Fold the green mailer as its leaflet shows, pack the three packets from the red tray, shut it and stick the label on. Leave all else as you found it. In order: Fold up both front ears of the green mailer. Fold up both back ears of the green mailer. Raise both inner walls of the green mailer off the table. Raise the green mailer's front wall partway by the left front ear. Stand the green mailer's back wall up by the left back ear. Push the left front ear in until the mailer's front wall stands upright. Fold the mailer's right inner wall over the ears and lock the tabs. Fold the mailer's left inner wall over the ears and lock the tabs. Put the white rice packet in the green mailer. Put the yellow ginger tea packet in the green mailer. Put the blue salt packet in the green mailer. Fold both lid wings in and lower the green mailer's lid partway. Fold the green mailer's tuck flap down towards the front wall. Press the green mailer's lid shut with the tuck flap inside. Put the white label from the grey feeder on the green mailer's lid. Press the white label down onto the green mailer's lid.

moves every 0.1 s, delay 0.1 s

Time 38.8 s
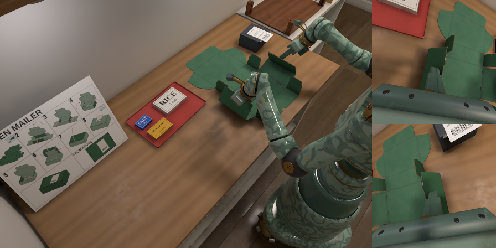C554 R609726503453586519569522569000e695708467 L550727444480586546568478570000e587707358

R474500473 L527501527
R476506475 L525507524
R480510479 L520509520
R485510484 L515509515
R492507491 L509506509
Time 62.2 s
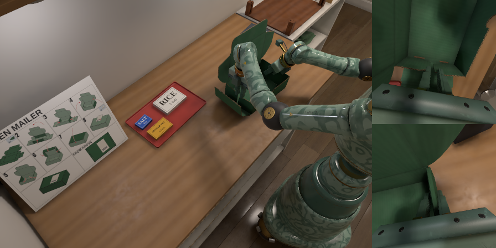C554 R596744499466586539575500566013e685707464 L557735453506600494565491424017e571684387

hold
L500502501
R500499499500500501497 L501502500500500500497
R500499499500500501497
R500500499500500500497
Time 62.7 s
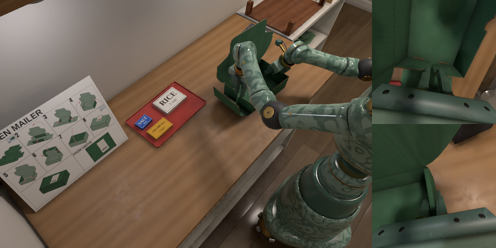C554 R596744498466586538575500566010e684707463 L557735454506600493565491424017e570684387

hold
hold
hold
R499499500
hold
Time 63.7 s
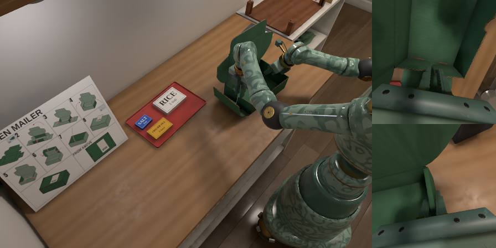C554 R595745498466585539575500566009e684707463 L557735454506600494565491424016e570684387

R500511499
R500511499499500500503
R500511499499500500497
R500511500499499500496
R500511500500499500497
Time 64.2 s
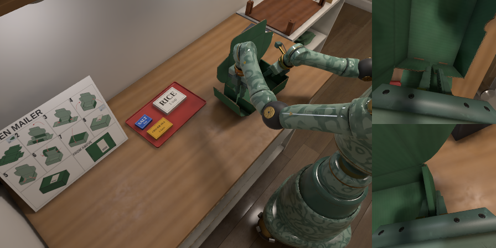C554 R595747498466586538575500566009e684707463 L557735454506600493565491424016e570684388

R500512500
hold
R500512500500500501505
hold
hold
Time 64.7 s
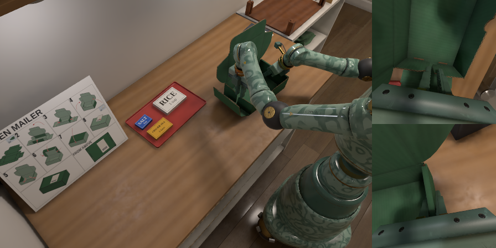C554 R596747498466586538575500566010e684707463 L557735454506600493565491424016e571684388

hold
hold
R500511500500499501510 L502486501505488500506
R500510500500499501504 L504471500509475501508
R500508501502500501500 L503473499510471501500
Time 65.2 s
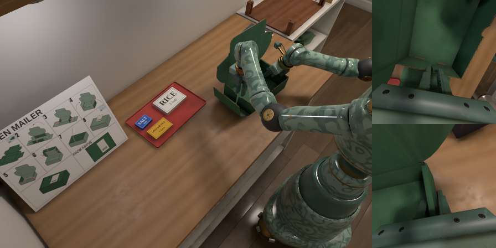C554 R595748498466587536575501566019e684707463 L558731454506600499574495433024e570684386

L503483501510471500500
L503489501511470500500
L503491500511470501505
L503491500510471501500e504511485
L502491500510471500500e506512487
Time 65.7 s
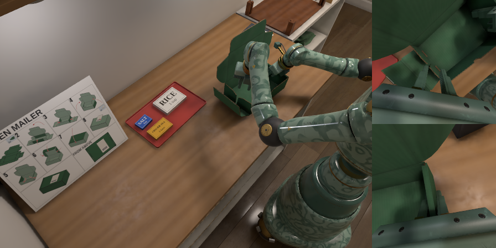C554 R595748498466587537575501566014e684707463 L560722453498598520598506483029e567688374

R501507502 L502492500510471500500
R501506502 L502492499510472501505
R501505502 L502491499511471501500
L502491499511471501500
R501504501 L501491498510472501500
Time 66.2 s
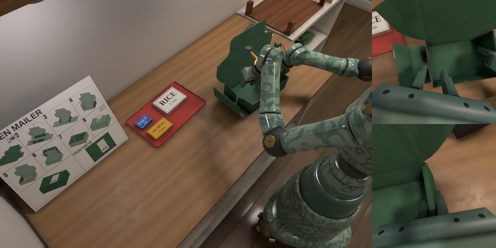C554 R595747498466587537575501566013e684707463 L561717452481592534592505538034e570694368

L501491498509474501500
R501505501 L501495499506483500500
L501498500502493500503
hold
hold
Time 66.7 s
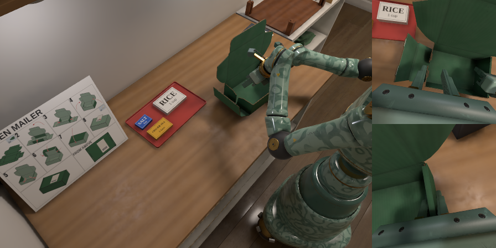C554 R595747498466586537575501566013e684707463 L561714452469588535575500566037e575698368

hold
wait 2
L482502489503496497500
L464503477506491495500
L456503472507489494500
L456503473508489494500
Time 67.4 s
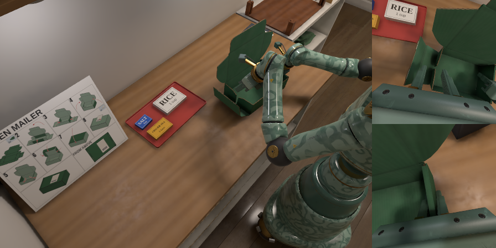C554 R595747498466586537575501566013e684707463 L551715445470588538569493572037e572698362

L458504475508489495500
L460506477507489495500e499499475
L470514485508488494500
L482523495508488493500
R501505501 L494528503505492496500
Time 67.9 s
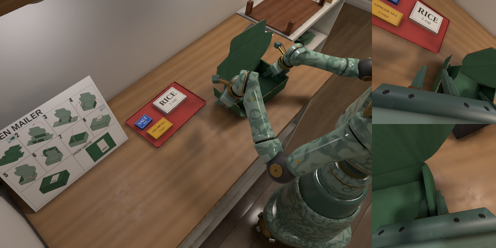C554 R595747498466586537575501566013e684707463 L531720434472585544550474582037e570697347

L504528507502497499500
L511523509501498500500
L514515512502496499505
L518502515505493497500
L520493517507490495512
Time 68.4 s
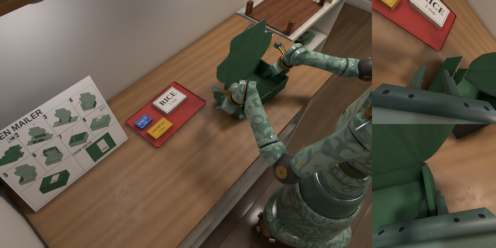C554 R595747498466586537575501566013e684707463 L535731438471584546541468585042e576702348

L518495516509485491500
L514501513511481488515
L512504511512480487500
L513505512512481488514
L517505515508489493500
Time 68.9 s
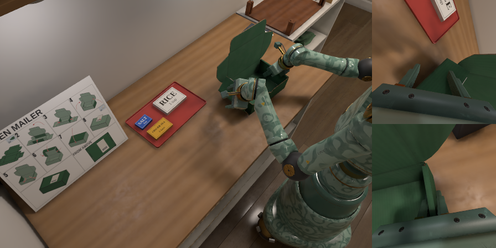C554 R595747498466586537575501566013e684707463 L544730446471579554502444583082e589708355

L521504518503499500510
L523501521498508506500
L523500521494514509482
L517503517491517511500
L510507511489519512485
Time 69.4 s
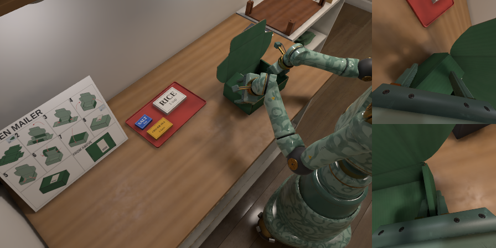C554 R595747498466586537575501566013e684707463 L555731456471578555515447583075e592709360

L503510508488520513500
L499513506486519513491
L497515504485518513500
L496517502484518512487
L493517500485519512500
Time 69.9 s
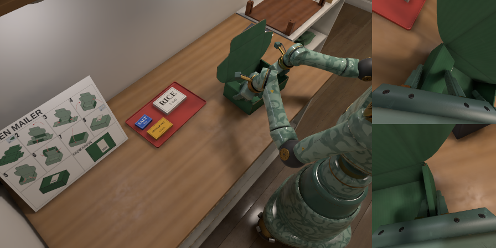C554 R595747498466586537575501566014e684707463 L555737459469584545555477580045e586706364

L492516500487519512490e484490503
L492512502491514508485
L492510504496508504491
L493510502499504502500
L493512498499501501483
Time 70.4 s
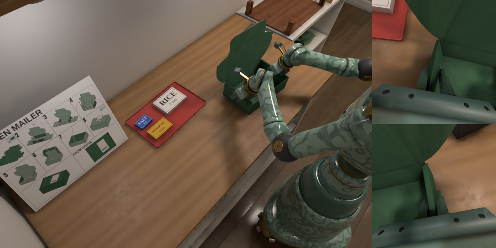C554 R595747498466586537575501566013e684707463 L553744460467586540576499565025e579701367

hold
L498506500
L499507500
L499509500500500500496
L500511500
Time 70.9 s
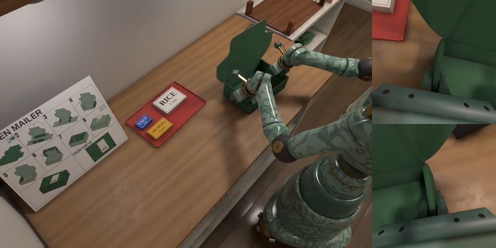C554 R595747498466586537575501566014e684706463 L551746460466585540576500565010e579701367

L500512500
L500513501
L500514501
L500515501
L500516501
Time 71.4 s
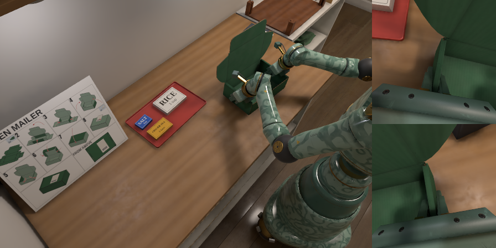C554 R595747498466586537575501566014e684706463 L551747459467586539576500565009e579701367

L500516501
L500516501
hold
hold
R500505501501500501510 L500514501501500501514
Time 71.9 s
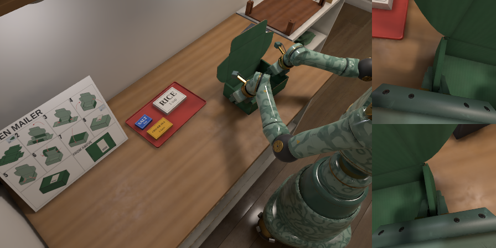C554 R595747498466586537575501566014e684706463 L551748459467586538576500565010e579701367

hold
hold
hold
R500494501502500500508 L500501502502499502507
R500474500502501500500 L500481503
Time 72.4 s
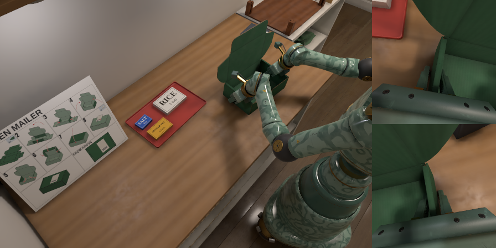C554 R595747498466586537575501566031e684706463 L551748459468587537577500564030e579701368

R501456497501501501513e496500496 L502459501503499502513
R506451492501501501500e494500494 L507448496
R510453488501501500515e493501488 L511449490501500501516e496497497
R512455486 L512451487
R510466489 L502464478500501500505
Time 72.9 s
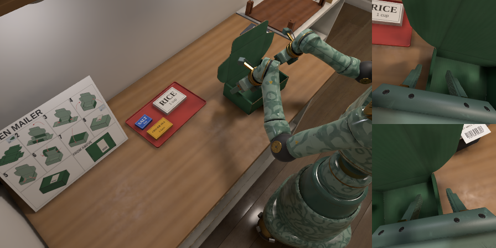C554 R598724494465586539576501565060e681707460 L554726457467586539577500564060e578701367

R505484495 L485484466498503499500
L472496458496505498505
L468500456496506497500
L468501456496506498505
L469500456496506498500
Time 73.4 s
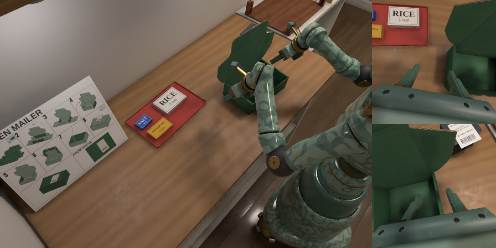C554 R600718492466586539576501565060e679707455 L543719437472588538582501558075e572698353

L469500455496506498505
R501500500 L469501455496506498500
L468501456496506498505
L469500457496506498500e495484470
L469500456496506498505e497485474
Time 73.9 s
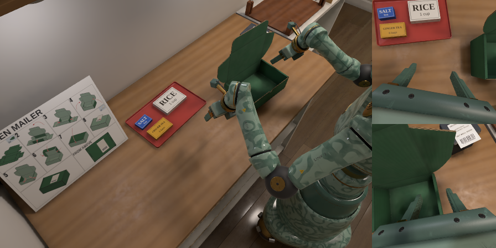C554 R600718492466586539576500565060e679707455 L524720411480592534589502546085e565687329

L469500456496506498500e497484476
L468502456496506499505e497484479
L469505456496506499500e498487483
L469508457496506499505e498490489
L470513457496506498500e498493494
